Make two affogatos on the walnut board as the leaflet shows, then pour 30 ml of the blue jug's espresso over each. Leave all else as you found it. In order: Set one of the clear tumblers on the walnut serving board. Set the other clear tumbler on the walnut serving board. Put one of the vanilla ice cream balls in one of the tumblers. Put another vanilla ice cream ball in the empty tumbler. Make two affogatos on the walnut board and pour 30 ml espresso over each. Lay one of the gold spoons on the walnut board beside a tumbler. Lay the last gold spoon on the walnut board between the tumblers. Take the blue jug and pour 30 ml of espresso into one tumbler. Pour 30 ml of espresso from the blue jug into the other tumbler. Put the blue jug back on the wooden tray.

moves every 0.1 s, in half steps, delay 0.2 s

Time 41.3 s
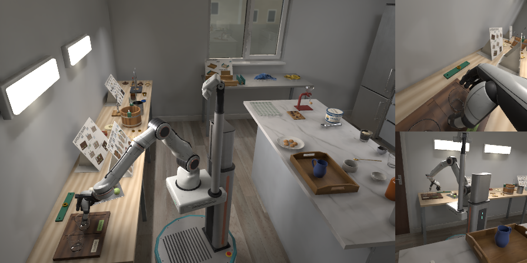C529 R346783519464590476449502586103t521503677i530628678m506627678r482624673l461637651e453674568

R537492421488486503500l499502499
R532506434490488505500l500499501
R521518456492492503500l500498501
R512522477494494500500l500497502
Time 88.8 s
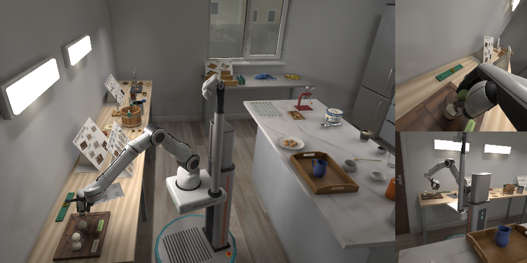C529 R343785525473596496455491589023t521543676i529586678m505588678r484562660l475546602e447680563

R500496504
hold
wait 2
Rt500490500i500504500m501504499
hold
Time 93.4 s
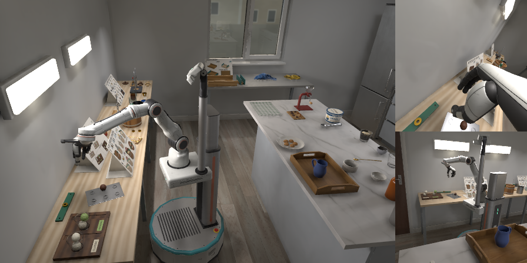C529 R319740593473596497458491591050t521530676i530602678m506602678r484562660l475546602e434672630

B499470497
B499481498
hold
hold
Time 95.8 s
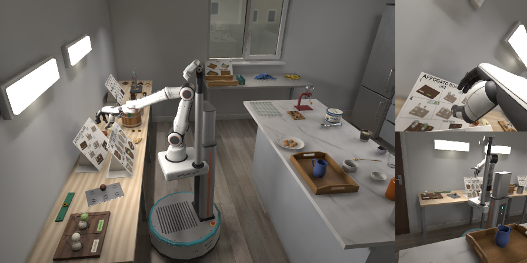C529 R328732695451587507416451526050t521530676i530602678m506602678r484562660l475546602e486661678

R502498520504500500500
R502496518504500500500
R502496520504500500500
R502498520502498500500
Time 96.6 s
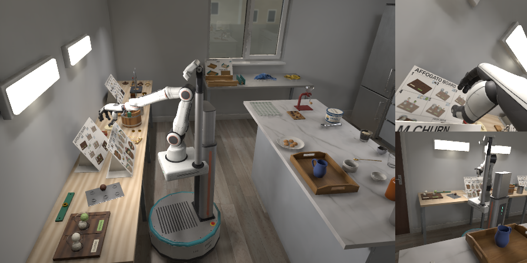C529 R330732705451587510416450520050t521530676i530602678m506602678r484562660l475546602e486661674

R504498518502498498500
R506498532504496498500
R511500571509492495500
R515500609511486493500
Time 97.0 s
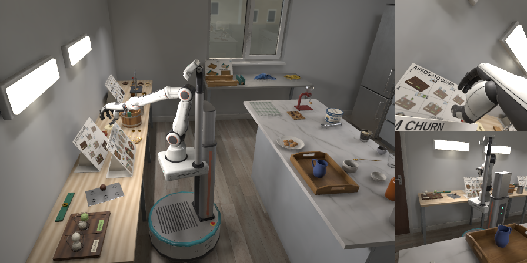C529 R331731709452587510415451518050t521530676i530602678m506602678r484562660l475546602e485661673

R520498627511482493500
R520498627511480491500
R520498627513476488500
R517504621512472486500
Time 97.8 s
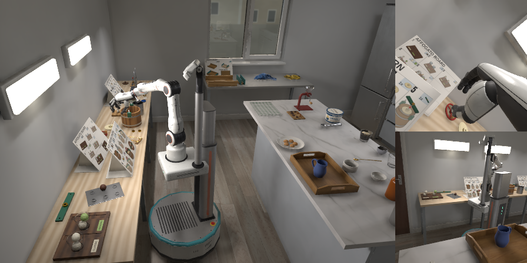C529 R339734759462592510409465478050t521530676i530602678m506602678r484562660l475546602e459659685

R500598530499452476500
R499596524499450478500
R499590522500450482500
R498588520500450482500
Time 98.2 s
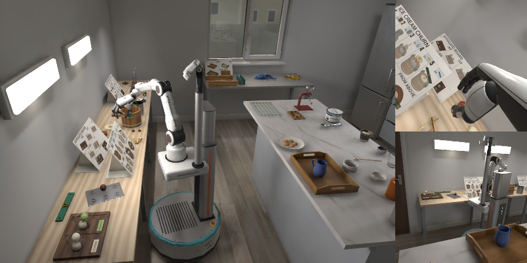C529 R341752769477597499418480446050t521530676i530602678m506602678r484562660l475546602e442666709

R500590520502450482500
R500588518504450483500
R500582518506450485500
R500580516506452485500
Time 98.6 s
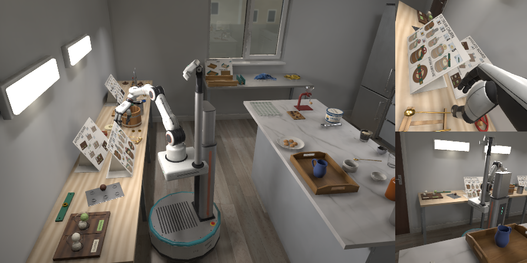C529 R342773774492599494442490419050t521530676i530602678m506602678r484562660l475546602e426683728

R499574512506458487500
R499562510505466489500
R500550504503478492500
R500540502501488494500
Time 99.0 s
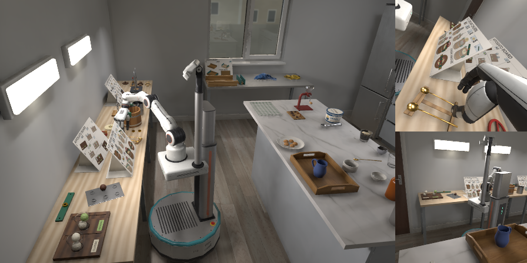C529 R342789777503600497472498404050t521530676i530602678m506602678r484562660l475546602e413703737

R500518500502494498500
hold
R502496498
hold
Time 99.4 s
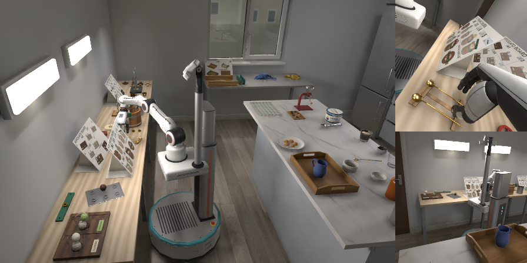C529 R342797778508600498481500402050t521530676i530602678m506602678r484562660l475546602e408713739

Rt500515500i501494501m499493501
Rt499514501
Rt500515500i501494500m500493501
Rt500509500i500494501m500492501
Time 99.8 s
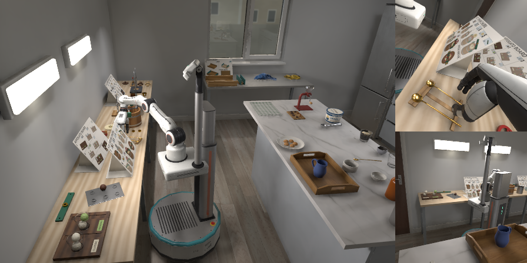C529 R342796778507600499481500402039t521538677i530599679m505598679r484562660l475546602e408712739

Ri500494501m500492500
Ri500493500m500491499
Ri499490498m501493498
hold
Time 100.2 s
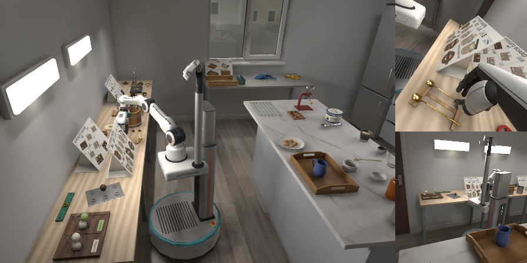C529 R342796778507600499481500402019t521550677i531591680m505588680r484562660l475546602e408712739

Rm500498499
hold
hold
hold
hold
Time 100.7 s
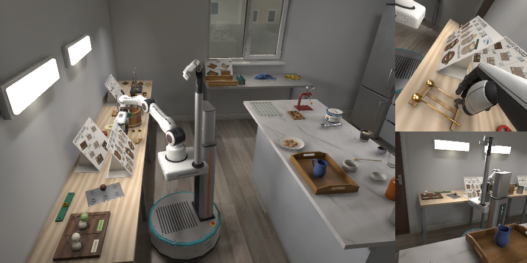C529 R342796778507600499481500402011t521550677i530583678m506583678r484562660l475546602e408712739

hold
R503498496
hold
R501498496
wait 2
R499516492
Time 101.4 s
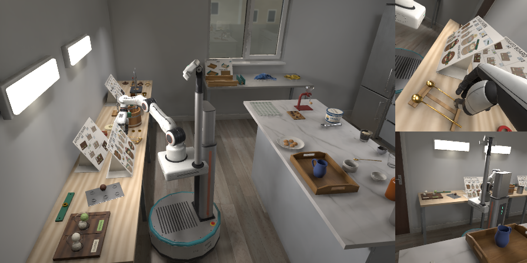C529 R342797777507600499481500402011t521550677i530583678m506583678r484562660l475546602e408711739

R498534486
R498540484
R499538488500500502500
R499532492
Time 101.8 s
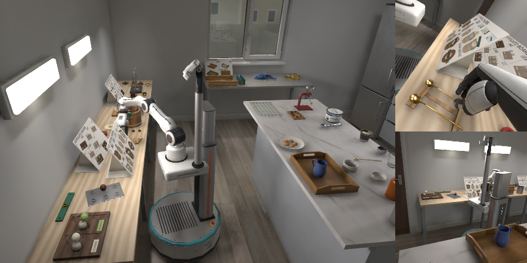C529 R342801776508600498481500402011t521550677i530582678m506583678r484562660l475546602e408712738

R501526496
R502512498
hold
hold
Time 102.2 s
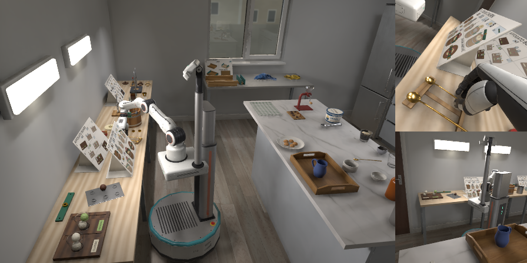C529 R342808775507600498481500402011t521550677i530582678m506583678r484562660l475546602e407714739

hold
hold
R502502500
R502504500
R502504498
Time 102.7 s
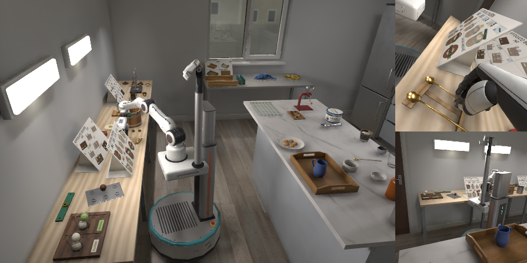C529 R341808775507600499481500402011t521550677i530582678m506583678r484562660l475546602e407713739

R500504498
R502504498
R502504498
R502504500
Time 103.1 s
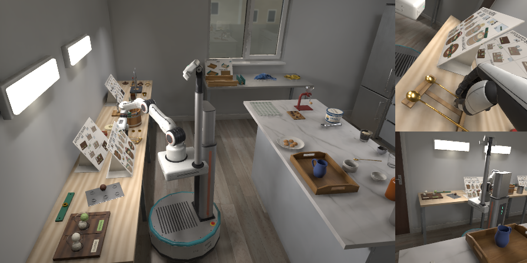C529 R341810775507600499481500402011t521550677i530582678m506583678r484562660l475546602e407714739

R502506500
R502506498
R502498498
Rt501500499m500501501
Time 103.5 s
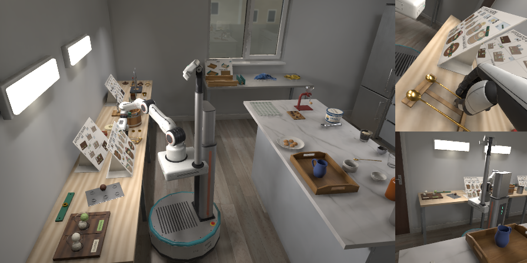C529 R341811775507600499481500402011t521550677i530582678m506582678r484562660l475546602e407715739

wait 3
Rt499500501
Rm501502501
R502498498
R502496498
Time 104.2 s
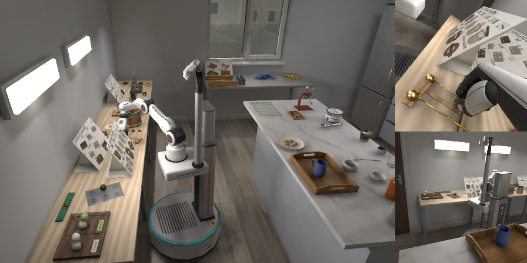C529 R341811775507600499481500402011t522550676i530582678m506582678r484562660l475546602e407715739

R502496498m500502500
Rm499501500
Rm499499500
hold
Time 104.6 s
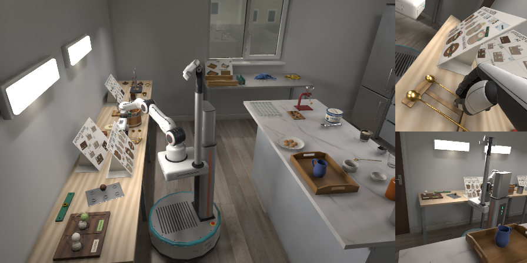C529 R341811774507600499481500402012t521550677i530582678m506584678r484562660l475546602e407714739

Rt500505500i500497500m500497500
Rt502512496i500494498m500494497
Rt502513496i500494498m500494497
Rt502513496i500494498m500494497
Rt502511496m501494497
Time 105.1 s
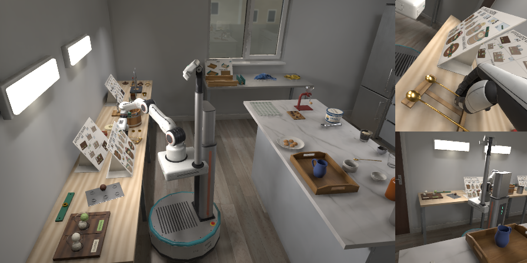C529 R341811774507600499481500402001t522557675i530579677m506580677r484562660l475546602e407714739

Rt501511496i500494498
Ri500493497
hold
Rt499511496
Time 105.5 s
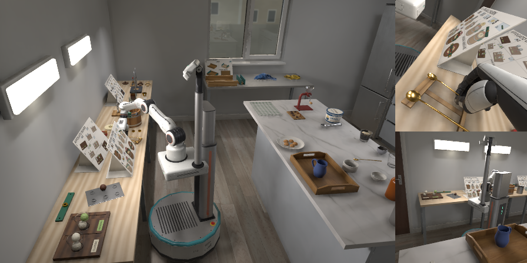C529 R341811774507600499481500402000t523559675i530579677m506578676r484562660l475546602e407714739

hold
hold
Rt500496500i500503500m500503500
Rt501497499i499503500
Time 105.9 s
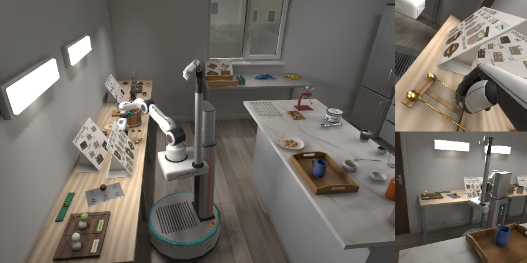C529 R341811774507600499481500402000t522559675i530579677m506578676r484562660l475546602e407714739

Rt501494501i499503500m500503500
Rt500496501i500503500m500503500
Rm500503500r500501501
Ri501503500
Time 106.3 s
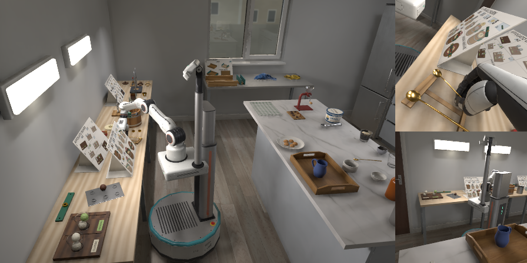C529 R341811774507600499481500402004t523555674i530582677m506580675r484562660l475546602e407714739

hold
Rt499498501i500499500m500500501
Ri499497500m500498501
Rt499498501
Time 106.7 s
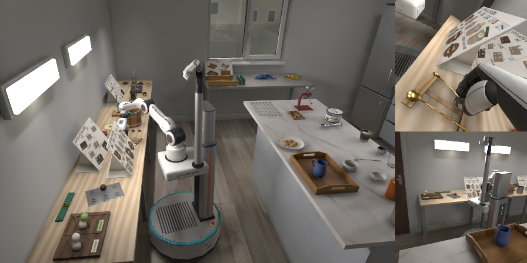C529 R341811774507600499481500402009t522554675i531585677m506583676r484563660l475546602e407714739

Rt500498501i500497500m500499501
Ri500498500m499501501
Rt500499500
Ri500500501
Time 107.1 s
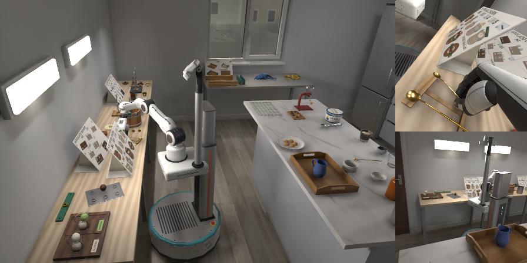C529 R341811774507600499481500402009t521551677i530581677m506582677r484563660l475546602e407714739

R502496500i500501501
R502492500i500502501
R502490498r500499500
hold
hold
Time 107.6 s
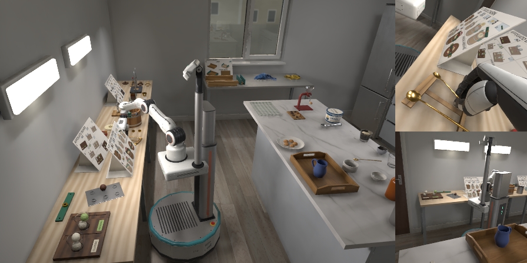C529 R341810775507600499481500402010t521550676i530582678m505583677r484563660l475546602e407714739

R502498500
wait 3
Rt501510498i500494498m501494497
hold
Rt501510497i500494498m500494497
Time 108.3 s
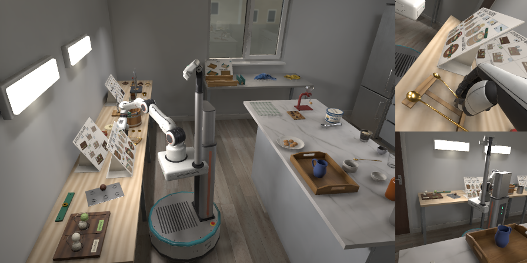C529 R341809775507600499481500402011t521550676i530582678m505583677r484562660l475546602e407714739

Rt501510497i500494498m500494497
Rt500510497m500494497
Rt499508498m501494497
Rt499506498m501495497
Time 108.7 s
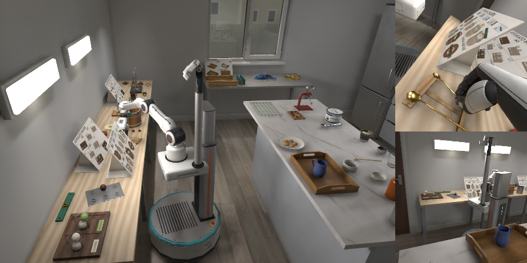C529 R341809775507600499481500402000t523560674i530578676m506575674r484562660l475546602e407714739

Rt499507498m500495497
hold
hold
Rt498497499i500504501m500506503
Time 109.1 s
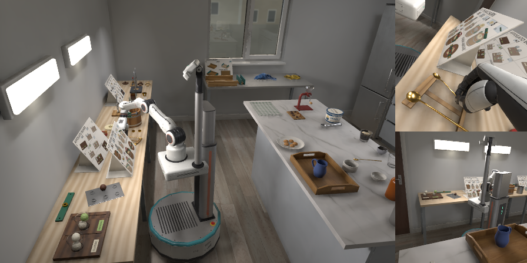C529 R341809775507600499481500402000t523561675i530577676m506571672r484562660l475546602e407714739

Rt499498499i500505502m500506503
Rt500498499
Rt500494500i499503501m501506503
Rt501491502m500506503
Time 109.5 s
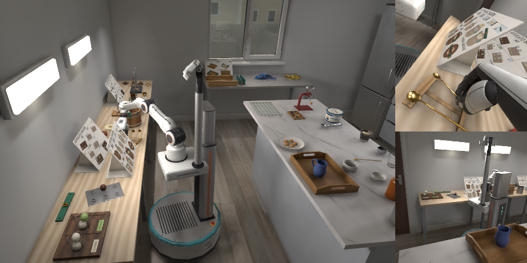C529 R341809775507600499481500402000t522559674i530581678m506575673r484562660l475546602e407714739

Rt500490503m500505503
Rt500497502i500499500m499503502
Rt499500501
hold
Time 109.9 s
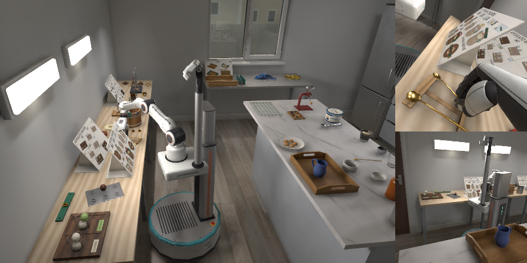C529 R341809774507600499481500402011t522550676i529583678m506581677r484562660l475546602e407714739

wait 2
R502498498502510502500
R504500498502520504500
R504498500503526508500
R504500498503530510500
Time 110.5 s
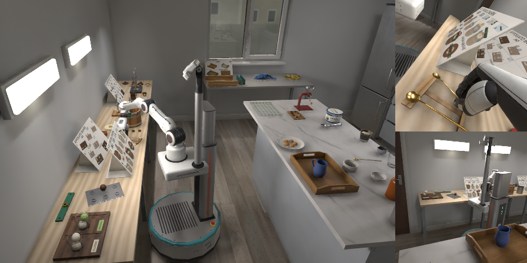C529 R341810774506600499478500402010t522551676i529582678m506582678r484562660l475546602e408712738

R506500497503528508500
R506502497503520506500
R504500500500510504500
R502498498
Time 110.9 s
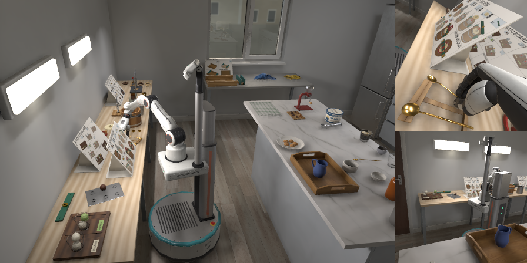C529 R342810774501600500458501409010t522551676i529582678m506582678r484562660l475546602e413703737

R500498498500500500500
hold
Rt500507499i500494498m500494497
Rt501510497
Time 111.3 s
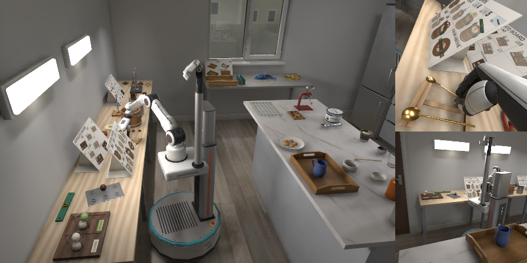C529 R342810774500600500454500411010t522551676i529582678m506582678r484562660l475546602e414701736

Rt501510497i500494498m501494497
Rt501511497i500494498m501494497
Rt501509498
Rt500509497i500494498
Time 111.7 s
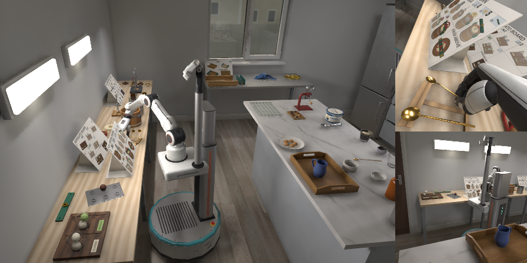C529 R342810774500600500454500411001t522556675i530578677m506578675r484562660l475546602e414701736

hold
hold
Rt499510497
hold
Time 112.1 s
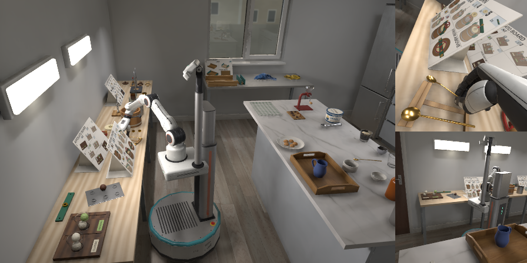C529 R342810774500600500454500411000t522556675i530578677m506576675r484562660l475546602e414701736

hold
R502490500
R502482500
R502474498
R500468498
R500460498
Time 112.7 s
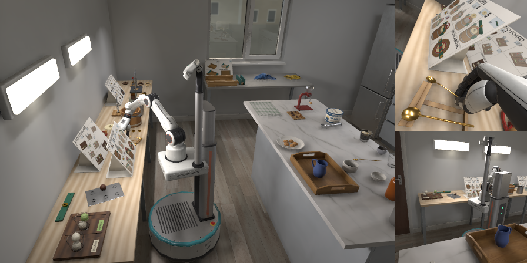C529 R342809774500600500454500411000t522556676i530578677m506576674r484562660l475546602e414700736

R502460500
R502474500
R502492498
hold
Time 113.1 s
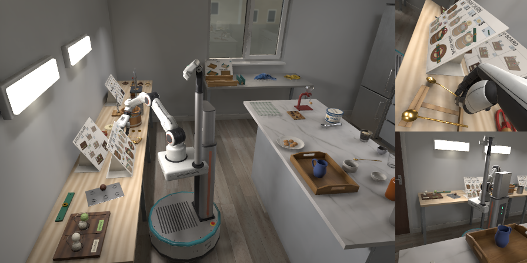C529 R342801774500600501454500411000t522556676i530578677m506576674r484562660l475546602e416697735

hold
hold
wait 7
R502460498504500503500
R504418498509500507500
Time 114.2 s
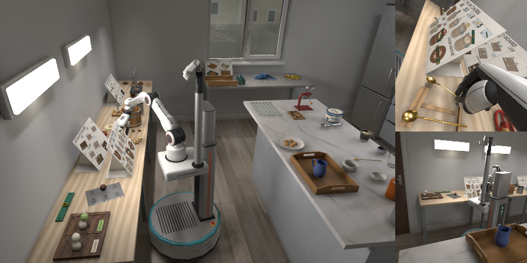C529 R342800774500600500454500411000t522556676i530578677m506576674r484562660l475546602e416697734

R505382495511500511500
R509372491511500511500
R510364487514500512500
R514366482514500512500
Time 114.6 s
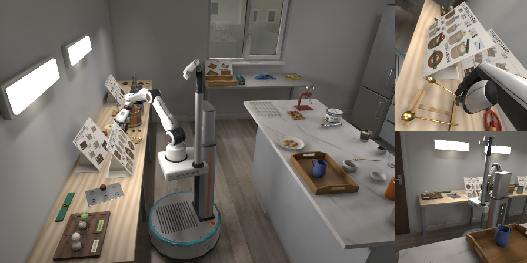C529 R342786774495600506454503411000t522556676i530578677m506576674r484562660l475546602e421688729

R515364474512506517500
R516372466510514519500
R516380450505522522500
R514392434499528522500
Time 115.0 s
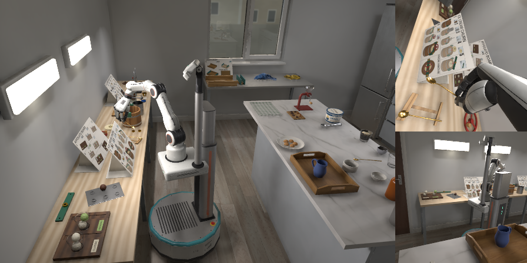C529 R344757771485597516452507413000t522556676i530578677m506576674r484562660l475546602e433672715

R506408415493530525500
R495426396489530526500
R486450383483528524500
R477468376479526523500
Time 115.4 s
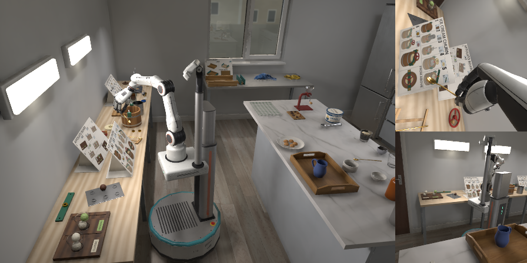C529 R345733757472593522435498424000t522556676i530578677m506576674r484562660l475546602e450661695

R468484373474526521500
R464492373472526520500
R465502375470524518500
R463506376468524516500
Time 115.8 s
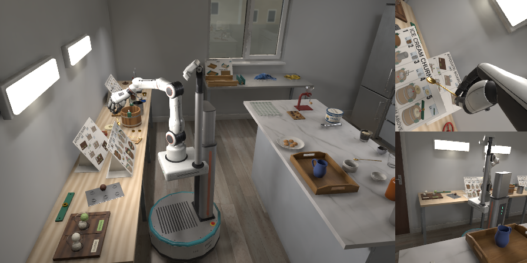C529 R340725731460590516422476442000t522556676i530578677m506576674r484562660l475546602e466658678

R463510376465524512500
R464512373465522508500
R466514373464522504500
R466516371462522503500
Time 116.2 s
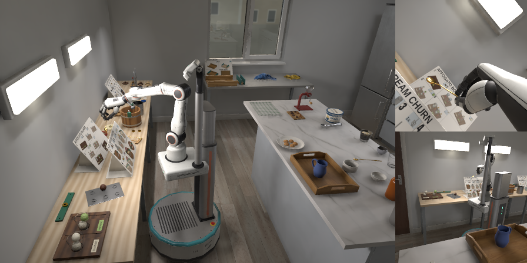C529 R331725703452588504417457466000t522556676i530577677m506576674r484562660l475546602e478660673

R470516371464522498500
R474514372465522494500
R483510397473518495500
R493506428481512496500
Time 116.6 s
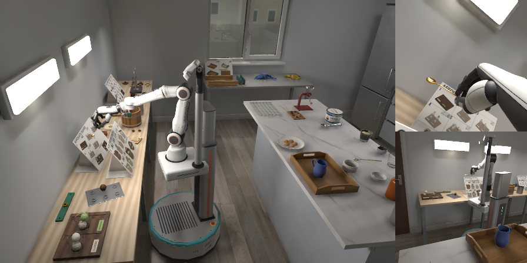C529 R324729675451587489413450493000t522556676i530577677m506576674r484562660l475546602e481660677

R497498460490506497500
R498494482494502499500
hold
R500498500
